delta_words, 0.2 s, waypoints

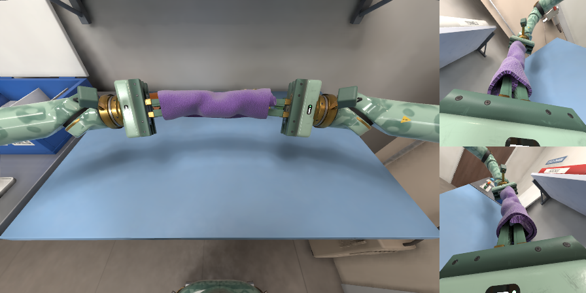R 74 189 274, -99 0 14, 8 -80 60, 6. L -79 188 274, 99 0 15, 10 79 -61, 6. Base. Head 0 50. Camera 1166, 0 77 64, 100 0 0

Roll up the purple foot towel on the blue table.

R ccw 2 open 1 L up 1 cw 2 close 1 B500500500 E500497
